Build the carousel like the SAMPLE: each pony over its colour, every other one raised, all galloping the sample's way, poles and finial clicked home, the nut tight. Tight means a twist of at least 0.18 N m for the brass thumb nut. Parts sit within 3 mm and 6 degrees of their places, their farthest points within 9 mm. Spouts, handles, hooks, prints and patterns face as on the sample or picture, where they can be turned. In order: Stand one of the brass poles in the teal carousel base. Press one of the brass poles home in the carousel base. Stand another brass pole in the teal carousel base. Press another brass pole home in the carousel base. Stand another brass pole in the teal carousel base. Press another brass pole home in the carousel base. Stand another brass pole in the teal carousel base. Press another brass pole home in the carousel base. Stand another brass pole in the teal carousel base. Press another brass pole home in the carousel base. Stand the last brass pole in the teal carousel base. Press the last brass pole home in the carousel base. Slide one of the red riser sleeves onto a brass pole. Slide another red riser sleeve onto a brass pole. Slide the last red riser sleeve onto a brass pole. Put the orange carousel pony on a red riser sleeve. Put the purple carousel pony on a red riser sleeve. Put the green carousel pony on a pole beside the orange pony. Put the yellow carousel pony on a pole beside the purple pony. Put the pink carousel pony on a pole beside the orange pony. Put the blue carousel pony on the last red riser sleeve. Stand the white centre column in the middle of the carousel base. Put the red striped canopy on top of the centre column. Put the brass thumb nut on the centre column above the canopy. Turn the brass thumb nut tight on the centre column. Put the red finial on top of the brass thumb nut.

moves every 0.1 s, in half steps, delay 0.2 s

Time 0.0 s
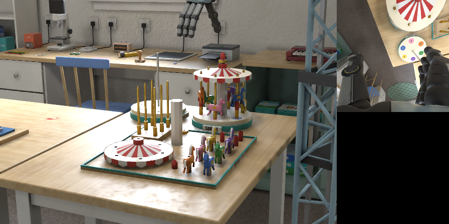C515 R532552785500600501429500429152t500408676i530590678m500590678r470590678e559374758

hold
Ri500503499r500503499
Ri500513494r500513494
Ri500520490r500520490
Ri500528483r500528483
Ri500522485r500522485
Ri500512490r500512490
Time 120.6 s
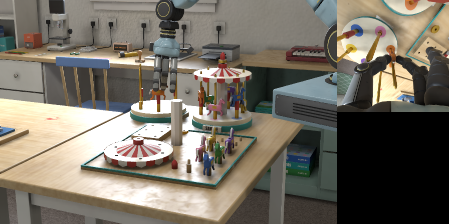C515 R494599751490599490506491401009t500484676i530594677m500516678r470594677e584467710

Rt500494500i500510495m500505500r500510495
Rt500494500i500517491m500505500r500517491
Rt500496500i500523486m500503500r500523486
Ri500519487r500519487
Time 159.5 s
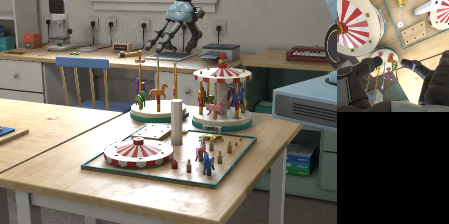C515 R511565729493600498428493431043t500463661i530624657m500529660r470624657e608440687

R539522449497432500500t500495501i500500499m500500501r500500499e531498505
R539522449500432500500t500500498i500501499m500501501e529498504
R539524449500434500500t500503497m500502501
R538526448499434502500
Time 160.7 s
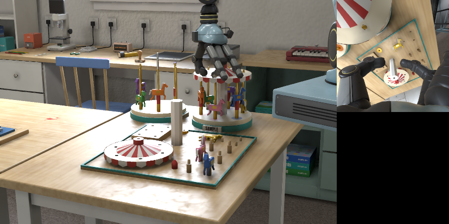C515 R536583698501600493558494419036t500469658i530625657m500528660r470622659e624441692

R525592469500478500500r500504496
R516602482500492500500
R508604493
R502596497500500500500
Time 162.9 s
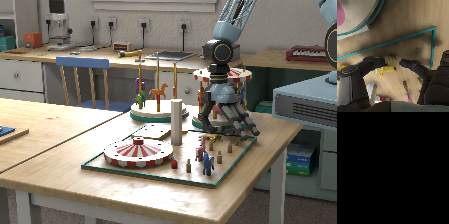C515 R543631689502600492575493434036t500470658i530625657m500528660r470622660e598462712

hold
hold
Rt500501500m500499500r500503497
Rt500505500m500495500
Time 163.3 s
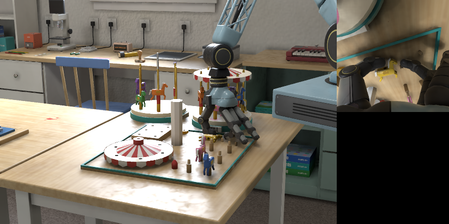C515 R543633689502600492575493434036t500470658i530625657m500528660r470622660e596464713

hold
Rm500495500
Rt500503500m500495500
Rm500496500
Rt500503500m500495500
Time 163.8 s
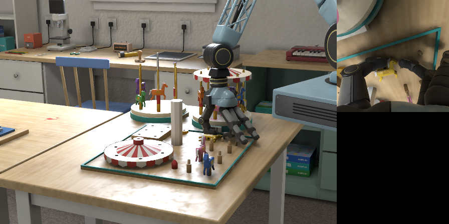C515 R543633689502600492575493434027t500474658i530625657m500524660r470621660e596464712

Rt500499500m500499500
Rt500501498i500496503m500497498r500501499
Ri500493506m500496498r500497502
Rt500504498i500493506m500495498r500494504
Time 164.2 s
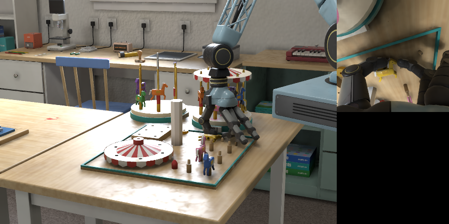C515 R543633689502600492575493434023t500475658i530625657m500521660r470621660e596464712

Rt500503499i500492506r500495504
Ri500492506r500498502
Ri500492506
Rt500503499i500492505r500500499
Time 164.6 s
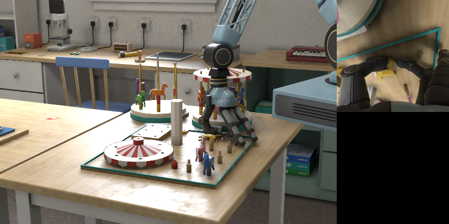C515 R543633689502600492575493434021t500475657i530617663m500520659r470612668e596464712

Ri500492505r500499500
R500494500i500492505r500497502
R500486500i500492505r500493504
R500480500i500492505m500496499
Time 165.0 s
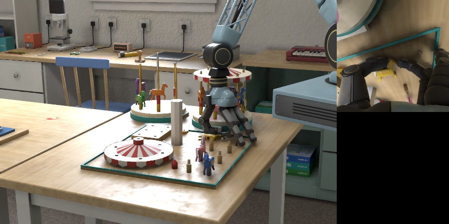C515 R543633689503600492575492434021t500475657i530612667m500519659r470611668e596464713

R500478500t500503499i500493504r500496502
R503474500503506500500r500496502
R506468495504514498500t500504499r500496502
R514458488509530494500m500496499
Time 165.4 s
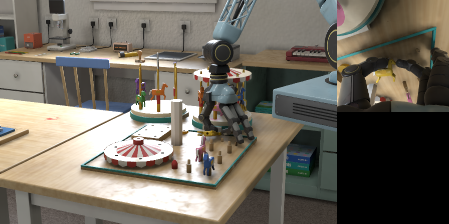C515 R543630689502600492575493434019t500476658i530603672m500518659r470604672e599461711

R518450486513542492500
R519446481517552487500
R517450480516558485500
R514456481513562482500
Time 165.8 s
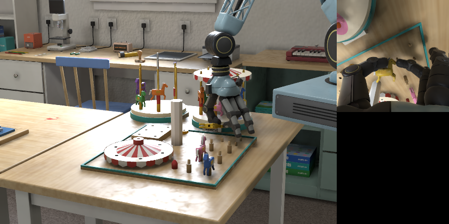C515 R546621687504600497560495421018t500477658i530601674m500518660r470601673e599452701

R514462481511562481500
R511466481510562480500
R509470481508564479500e484494481
R507474483505564479500
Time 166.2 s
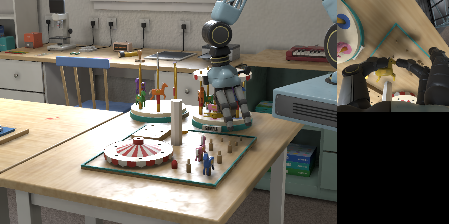C515 R549612683515599503522500402018t500477658i530601674m500518660r470600674e596443686

R509476484502564477500
R505478484499564477500
R505480484498564476500
R505482486495566476500
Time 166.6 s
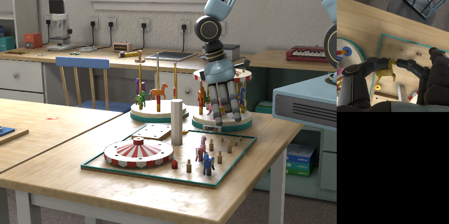C515 R551606680529596497476504403018t500477658i530601674m500518660r470600674e593442683

R504484488494566478500
R504484488490566480500
R503486485487566481500
R502488487486566482500
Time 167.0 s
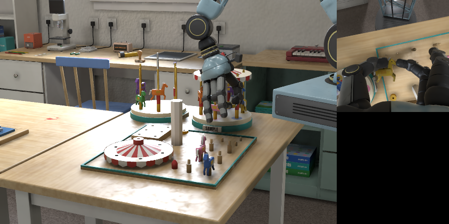C515 R552602676538590478436509424018t500477658i530601674m500518660r470600674e591445686

R503490490483566485500
R501490488482566487500
R503492490479566487500
R501496488477566491500
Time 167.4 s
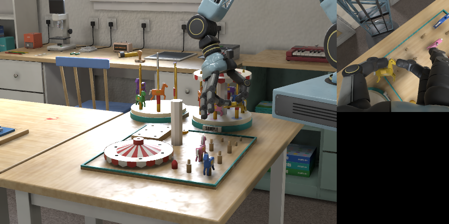C515 R553599673533582453409513460018t500477658i530601674m500518660r470600674e594447692

R500496490476566495500
R500498490475566497500
R499500492476566500500
R495504494474564501500
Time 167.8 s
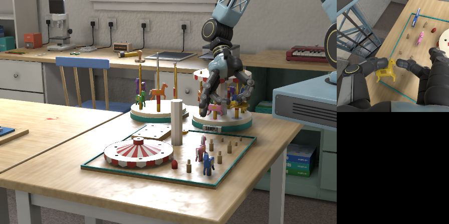C515 R552598670511572431402517503018t500477658i530601674m500518660r470600674e603450700

R494508495474564506500
R490512497474562508500
R489516502475560511500
R485520507475556514500
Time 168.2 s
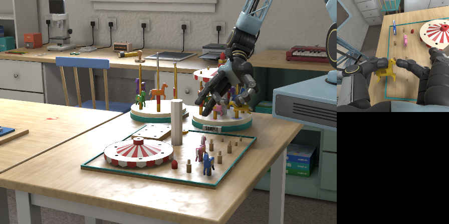C515 R550598668477559422412522542018t500477658i530601674m500518660r470600674e616454709

R481526509475554517500e598594583
R477530515476552520500e576604580
R473536520476548522500e548614577
R470544528480542525500e525624575
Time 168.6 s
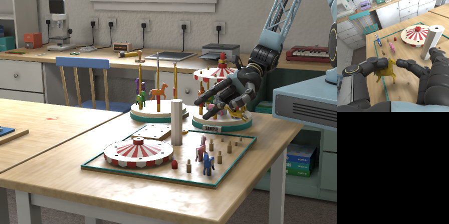C515 R546602670443541429433525569018t500477658i530601674m500518660r470600674e634468724

R469548532481538526500e508630570
R470546530484532525500e510630561
R472544529486526522500
R479532522491518516500
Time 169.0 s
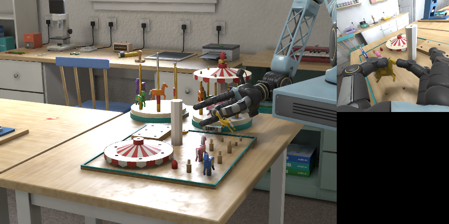C515 R540609676419520445452528583018t500477658i530601674m500518660r470600674e640492739

R487522515495512511500
R494510505
hold
R500500500500502500500
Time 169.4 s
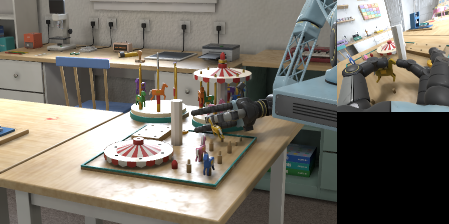C515 R535616681410506456460530587018t500477658i530601674m500518660r470600674e643512746

hold
hold
hold
hold
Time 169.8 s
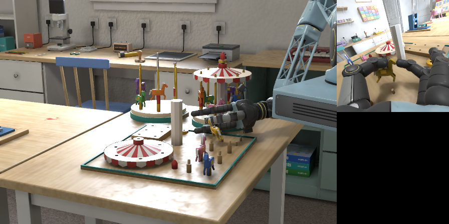C515 R535617681410505458461530587018t500477658i530601674m500518660r470600674e644514747

R497500500508502503500
R496502499514502505500
R494502498519504509500
R493502500520506510500
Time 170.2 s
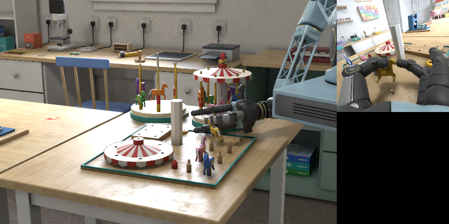C515 R534617681409505458461526588018t500477658i530601674m500518660r470600674e645514747

R493502500520506510500
R496504499517504507500
R497506498509502504500
R498508499
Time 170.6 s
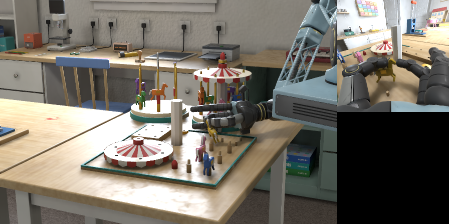C515 R533617681408505462463511592018t500477658i530601674m500518660r470600674e647518747

R500506500
R500506500
R502502501
R504502501
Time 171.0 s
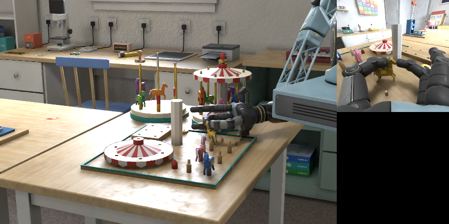C515 R532618681407504463463509593018t500477658i530601674m500518660r470600674e648520748

R507500500
R509500501
R510500503
R512500501
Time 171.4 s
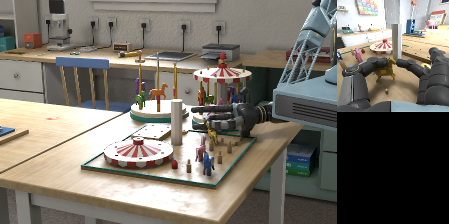C515 R533619681407504463463509593018t500477658i530601674m500518660r470600674e648520748

R512500501
R510500503
R510500503
hold
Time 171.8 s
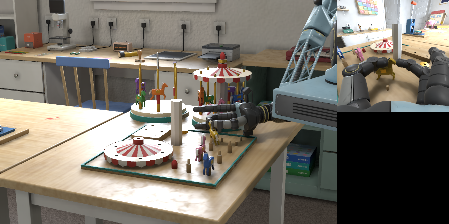C515 R536619681407504463463509593018t500477658i530601674m500518660r470600674e650520748

R503500500
Rt500502499i500503498m500498499r500503498
Ri500506497r500506497
Ri500507496r500507496
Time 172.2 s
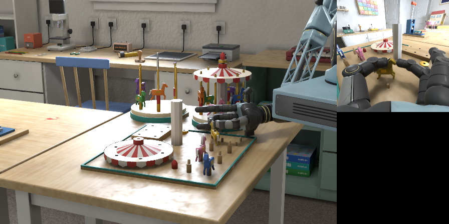C515 R537619682407504463463509593018t500477658i530601674m500518660r470600674e651519747

Ri500506496r500506496
hold
hold
R504500501i500502499r500502499
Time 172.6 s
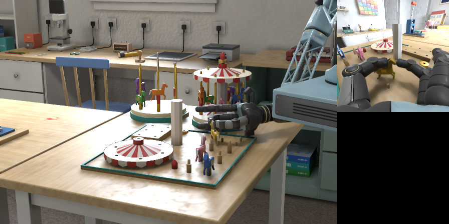C515 R537619682407504463463509593018t500477658i530608669m500518660r470607669e651519747

R506500502
R506500502
R506500502
R504500501
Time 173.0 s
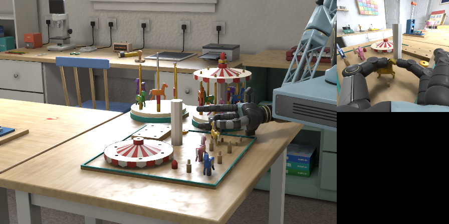C515 R538619682407504463463509593018t500477658i530610668m500518660r470610668e651519747

hold
Rt500501500m500499500
Rt500499500m500501500
hold
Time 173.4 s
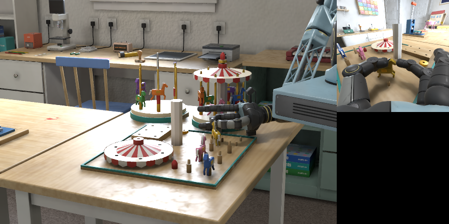C515 R538619682407504463463509593018t500477658i530610668m500518660r470610668e652519747

Rt500498500m500502500
Rt500497500i500505496m500505500r500505496
Rt500494500i500510493m500508500r500510493
Rt500493500i500511492m500509500r500511492
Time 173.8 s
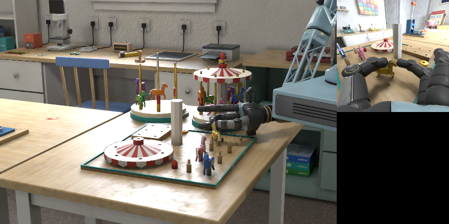C515 R538619682407504463463509593021t500476658i530610668m500520660r470610668e652519747

Rt500495500i500509493m500506500r500508494
Ri500505495r500506495
Ri500503497
Ri500502498
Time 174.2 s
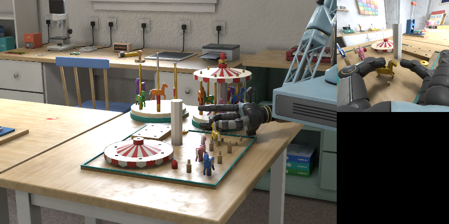C515 R538619682407504463463509593035t500470658i530622660m500528660r470621660e652519747

hold
Ri500501499
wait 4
R500498500
R500488500
R501476498
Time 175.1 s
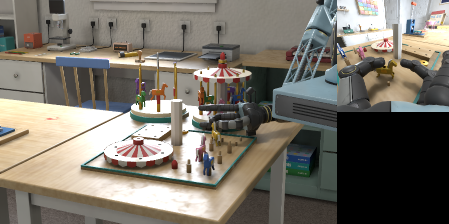C515 R538619682407504463463509593037t500469658i530624657m500529660r470624657e652519747

R505460494
R507452490
R507458488
R504474491
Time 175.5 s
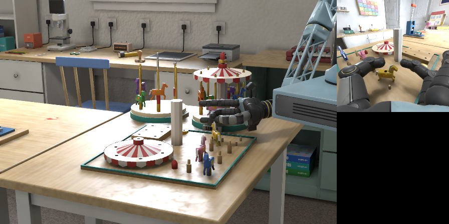C515 R539613681407505463463509593037t500469658i530624657m500529660r470624657e653514746

R504488495
hold
hold
hold
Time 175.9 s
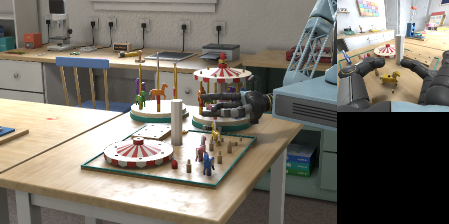C515 R540608680407505463463509593037t500469658i530624657m500529660r470624657e654508744

Rm500501500
Rt500493507m500508507
Rt500477517m500526517
Rt500458520m500547519
Rt500448511m500551510
Rm500535501
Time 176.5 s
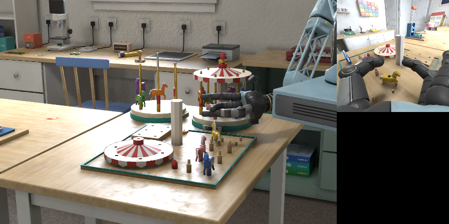C515 R540608680407504463463509593053t500462665i530624657m500538668r470624657e654508744

Rt500476497m500517498
hold
hold
R497494500502498497500t500501500m500498500
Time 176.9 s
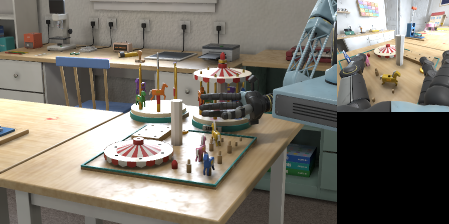C515 R540608680407504463463509593152t500412677i530624657m500589678r470624657e654508744

R493486500506496492500t500505500m500494500
R490478500508494486500t500508500m500491500
R488472499510492483500t500510500m500490500
R487466501510490480500t500510499m500490499e467392454
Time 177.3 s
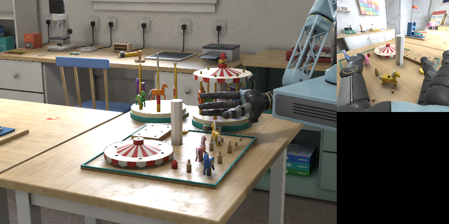C515 R539607680408507462462508592152t500410676i530624657m500588679r470624657e653504743

R484462501511488478500t500509499m500490499e465386442
R484462501512490477500t500507500m500490500e459382433
R484462501515490476500t500506500m500490500e454384424
R484462501515490476500t500506500m500489500e451388417
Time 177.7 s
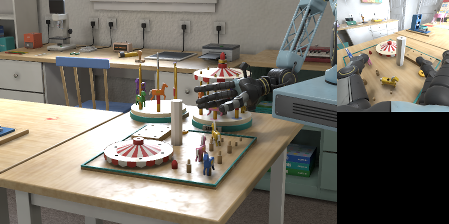C515 R537601680413522457457507590129t500422676i530624657m500574678r470624657e646483734

R483460503514492478500t500507500m500489500e453392409
R483460503514494478500t500508500m500488500e453398401
R483460503515494476500t500508500m500488500e456404394
R483458503516494475500t500508500m500488500e458410391
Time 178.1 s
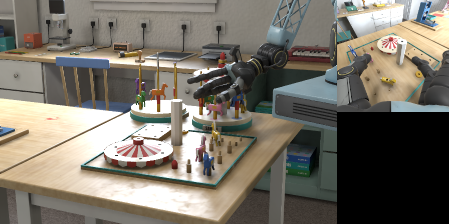C515 R534593680421541454453506588109t500429676i530624657m500562678r470624657e636460717

R483458503518496476500t500509500m500489500e460418385
R482458504518500476500t500509500m500489500
R483460503519502474500t500509500m500488500
R485460504517506473500t500509500m500488500
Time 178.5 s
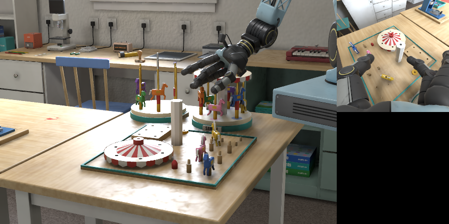C515 R531586681431558457450505587087t500438676i530624657m500548678r470624657e628442695

R485462504517510473500t500509500m500488500
R486464505517514473500t500510500m500488500
R490470503517518473500t500511500m500488500
R494476501514522473500t500512500m500495500
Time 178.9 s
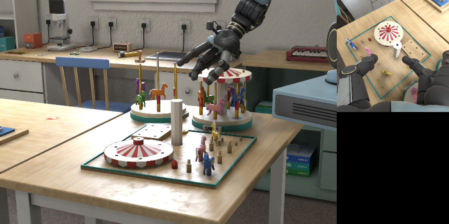C515 R528578682442575468455503589063t500447676i530624657m500534678r470624657e622430670

R497482500512526477500t500512500m500495500
R499488502509528477500t500512500m500497500
R500492500507528480500t500512499
R503498500506528482500t500513499
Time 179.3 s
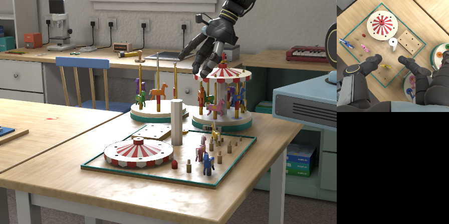C515 R526573683453587484469500595042t500460676i530624657m500524678r470624657e620424651

R507506498506530485500t500503499i500499501m500496499
R508510496505532486500t500503499i500496503m500492498r500494505
R508512496504532488500t500502500i500501500m500501500r500501499
R511514495501532488500t500504501m500503501
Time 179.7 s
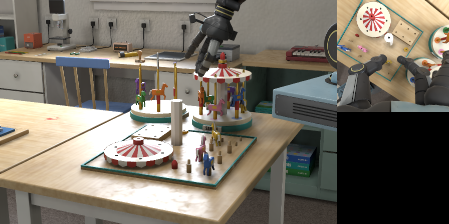C515 R527572683462592497489499599026t500472676i530624657m500521678r470624657e619423643

R512518494501532488500t500504500m500504501
R512520494501532488500t500501499i500499501m500498499r500501500
R512522494500534490500t500502500m500501500r500501500
R513524492500536490500m500501500
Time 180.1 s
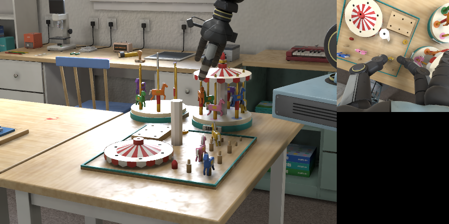C515 R529575682470595506511498599023t500474676i530625657m500521678r470624657e617423641

R517528490500538490500
R517532490499538492500
R518538489499542492500
R520542490499544492500r500502498
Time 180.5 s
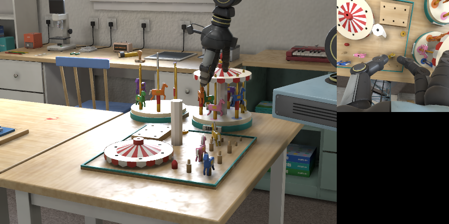C515 R532580681478597512535496594022t500476676i530624657m500521678r470624658e613424642

R519544487499546492500
R518546489496546492500
R520548490496546492500
R519548491496546492500r500503497
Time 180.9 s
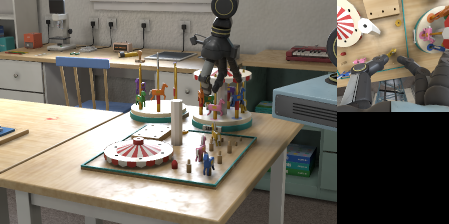C515 R536589679488598515561495579022t500476676i530624657m500521678r470623659e605426643

R515548493493546492500e445520522
R510546497493544492500e444524529
R504542505490540493500e449524532
R497534508490534493500e457524535
